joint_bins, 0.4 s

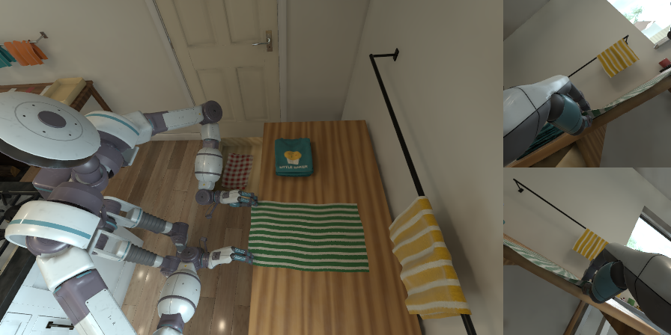R joints 85 46 -119 123 -52 -96 115, 592 -123 796, 82 1 -57, 57 0 82, 0, tips 22 53 151, 30 70 154, 6 66 152. L joints 84 48 -120 122 -55 -95 117, 592 146 793, 84 0 -54, -54 0 -84, 0, tips 22 -54 151, 29 -72 154, 6 -68 153. Torso joints 440. Base. Camera 758 -407 1886, -14 57 -81, 99 8 -12

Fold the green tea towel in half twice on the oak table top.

129 130 129 131 133 130 127 0 129 129 128 128 126 128 128 126 128 130 130 130 133 135 132 126 0 128 128 128 128 128 128 128 129 128 128 128 128 128
